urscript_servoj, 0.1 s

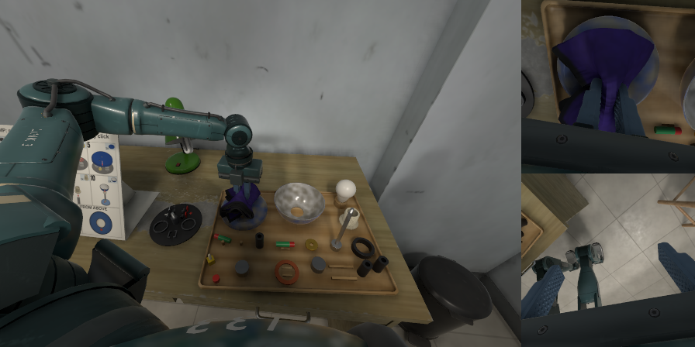R joints 119 72 -93 109 -74 110 -137, 380 -359 301, 1 0 -100, -8 -100 0, 110. L joints 101 57 -114 106 91 -74 64, 444 281 82, 1 0 -100, 28 -96 0, 16. Torso joints 321. Base. Head 28 40. Camera 104 40 509, 68 36 -64, 47 -88 0
servoj([2.0688, 1.2647, -1.6163, 1.8940, -1.2874, 1.9204, -2.3901]) # right
rq_move(0) # right
servoj([1.7580, 0.9960, -1.9936, 1.8455, 1.5959, -1.2830, 1.1119]) # left
rq_move(218) # left
set_torso([0.321])
set_base([0.000, 0.000, 0.0000])
set_head([0.4896, 0.6990])

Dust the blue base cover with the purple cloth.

servoj([1.7091, 0.9829, -2.0003, 1.7936, 1.5745, -1.2411, 1.0725]) # left
rq_move(234) # left
set_base([0.000, 0.000, 0.0001])
